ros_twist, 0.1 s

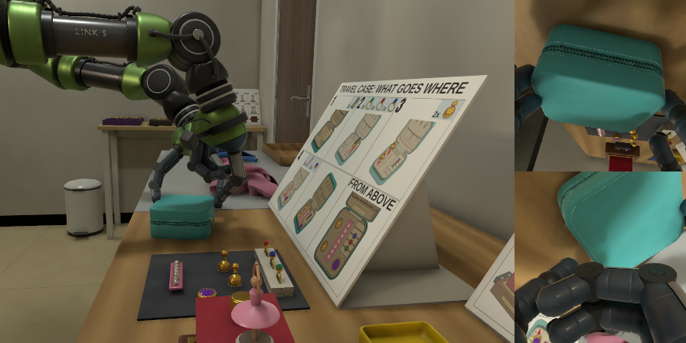R 511 16 879, -20 31 -93, -90 31 30, 0, tips 0 -26 146, 12 -22 97, -12 -22 97. L 466 48 850, 0 -53 -85, 99 11 -7, 92, tips 0 54 145, 12 -55 147, -12 -54 147. Base. Camera 633 -632 1040, -6 98 -20, 100 7 3

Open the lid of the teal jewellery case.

right_twist: {linear: {x: -0.006, y: 0.001, z: -0.024}, angular: {x: 0.00, y: 0.00, z: 0.00}}
right_gripper: {position: 0.000}
right_thumb: {thumb_x: 0.000, thumb_y: 0.000, thumb_z: 0.000}
right_index: {index_x: 0.000, index_y: 0.000, index_z: 0.000}
right_middle: {middle_x: 0.000, middle_y: 0.000, middle_z: 0.000}
left_twist: {linear: {x: 0.000, y: 0.000, z: 0.000}, angular: {x: 0.00, y: 0.00, z: 0.00}}
left_gripper: {position: 0.077}
left_thumb: {thumb_x: 0.000, thumb_y: 0.000, thumb_z: 0.000}
left_index: {index_x: 0.000, index_y: 0.000, index_z: 0.000}
left_middle: {middle_x: 0.000, middle_y: 0.000, middle_z: 0.000}
cmd_vel: {linear: {x: 0.000, y: 0.000}, angular: {z: 0.00}}
